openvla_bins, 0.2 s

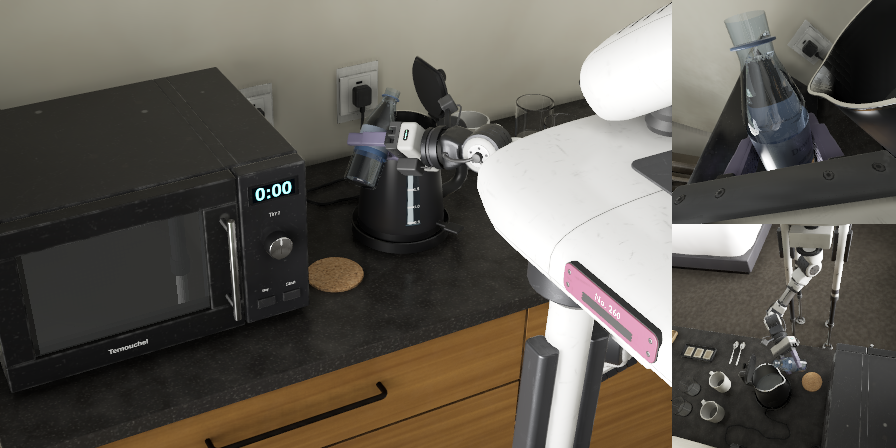R 47 -131 1841, -85 -6 52, 48 28 83, 53. Camera 1096, -1 -85 -53

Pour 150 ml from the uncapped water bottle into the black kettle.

128 125 126 119 126 132 110
